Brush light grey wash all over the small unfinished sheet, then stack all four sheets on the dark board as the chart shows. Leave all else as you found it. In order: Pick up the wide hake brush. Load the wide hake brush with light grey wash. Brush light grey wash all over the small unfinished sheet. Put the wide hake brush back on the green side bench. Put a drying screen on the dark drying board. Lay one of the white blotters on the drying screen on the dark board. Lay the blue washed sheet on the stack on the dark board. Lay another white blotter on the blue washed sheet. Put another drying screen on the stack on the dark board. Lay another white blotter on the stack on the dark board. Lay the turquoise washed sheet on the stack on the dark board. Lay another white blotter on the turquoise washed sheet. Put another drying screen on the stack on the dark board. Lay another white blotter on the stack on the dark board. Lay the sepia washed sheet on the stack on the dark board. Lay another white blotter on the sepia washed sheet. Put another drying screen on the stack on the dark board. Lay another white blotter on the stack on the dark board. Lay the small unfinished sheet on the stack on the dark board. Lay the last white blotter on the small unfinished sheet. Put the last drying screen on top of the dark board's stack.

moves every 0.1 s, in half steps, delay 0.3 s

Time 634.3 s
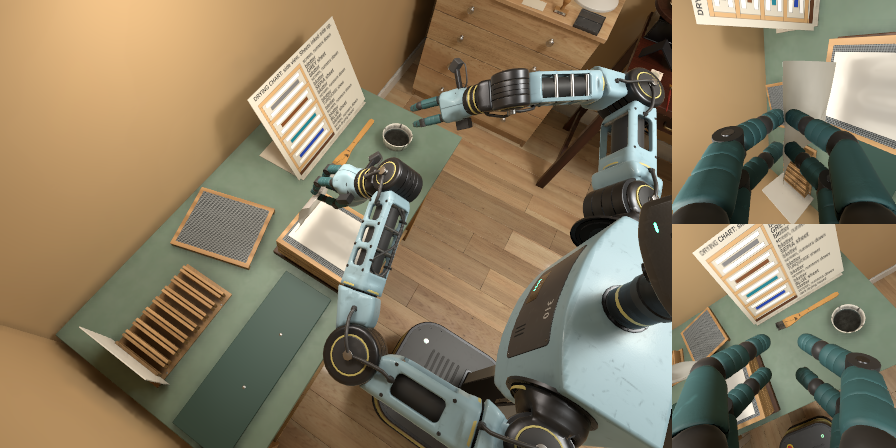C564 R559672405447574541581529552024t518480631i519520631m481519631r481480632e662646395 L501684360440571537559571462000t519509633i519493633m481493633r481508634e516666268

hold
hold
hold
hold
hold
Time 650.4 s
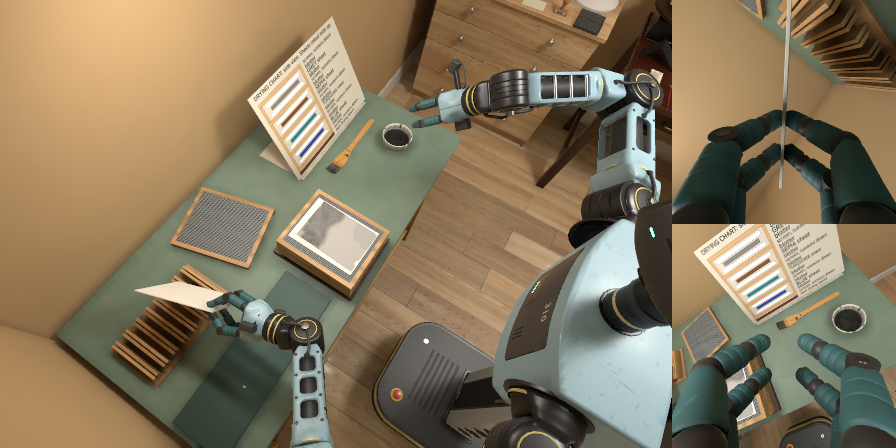C564 R559672405447574541581529552024t518480631i519520631m481519631r481480632e662646395 L450709303411527537484557420000t519507630i519494631m481493630r481505630e508661214

L625496564538498474500e494524541
L626498562536498474500e496528548
L626500562536500474500e498532553
L625502559536500474500e501538556
L626504557536500474500e503540562
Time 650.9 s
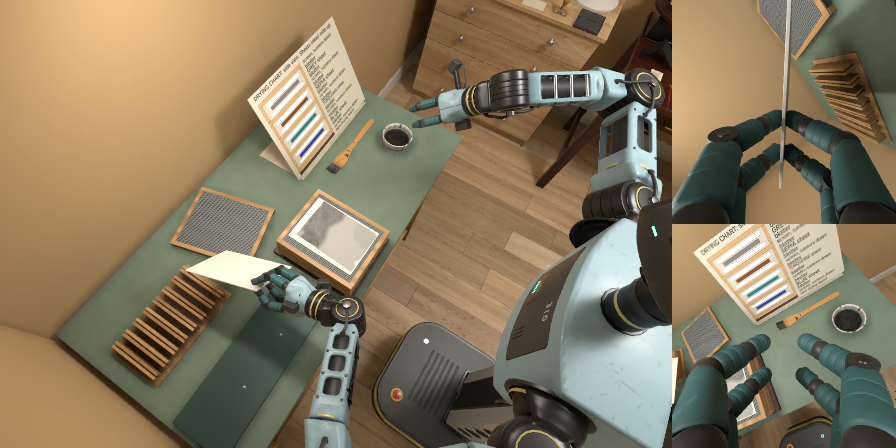C564 R559672405447574541581529552024t518480631i519520631m481519631r481480632e662646395 L473708316416532544497578437000t519507630i519494631m481493630r481505630e507664221

L626508557536500474500e508546566
L626508555536500476500e513550570
L626512555536500476500e519554575
L626514555536500476500e526558575
L626518555536500476500e533560578
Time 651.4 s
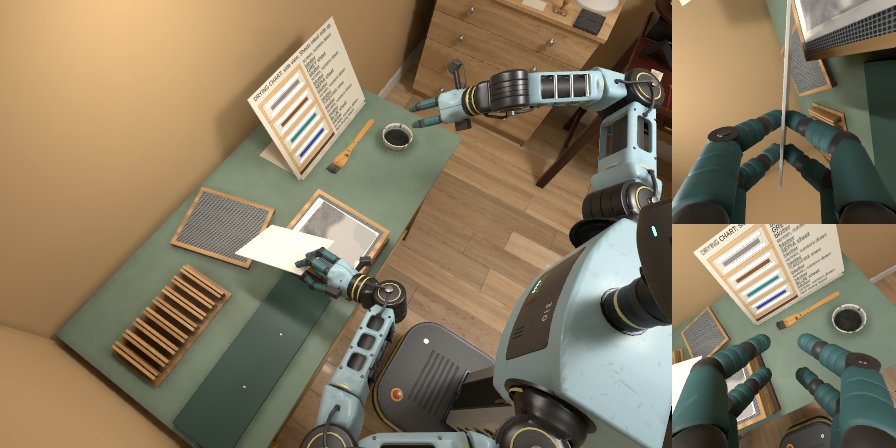C564 R559672405447574541581529552024t518480631i519520631m481519631r481480632e662646395 L497709328422535552512590457000t519507630i519494631m481493630r481505630e507671232

L621518553536500476500i500525484m500523486r500482490e539560574
L590514539526500483500e531544556
hold
L523502507
hold
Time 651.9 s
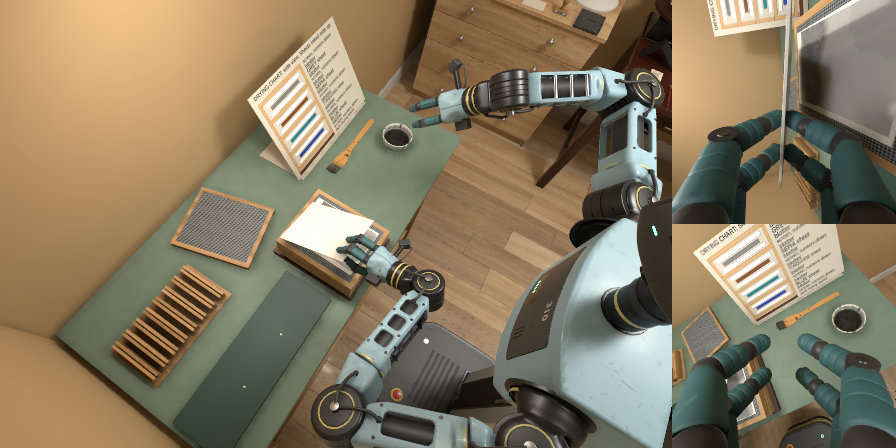C564 R559672405447574541581529552024t518480631i519520631m481519631r481480632e662646395 L520712338427534559526594478000t519507630i519494631m481493630r481505630e513682246

hold
hold
hold
hold
hold
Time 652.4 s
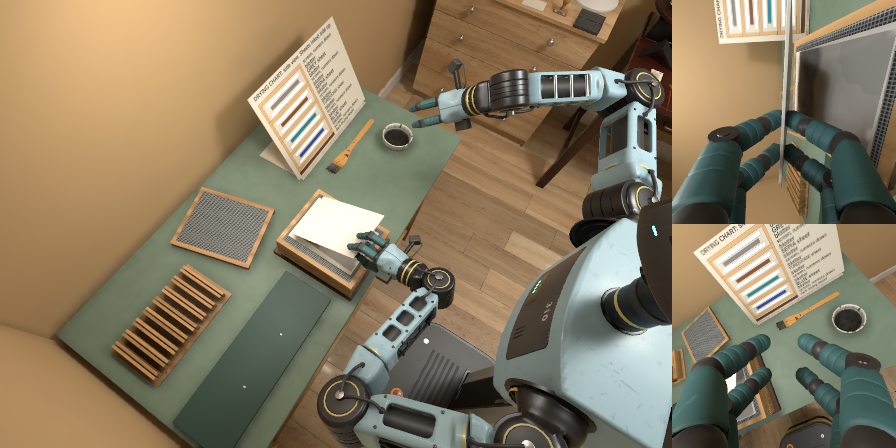C564 R559672405447574541581529552024t518480631i519520631m481519631r481480632e662646395 L523713340428534560528594481000t519507630i519494631m481493630r481505630e514684248

L500500496
hold
Lt500488495
hold
hold
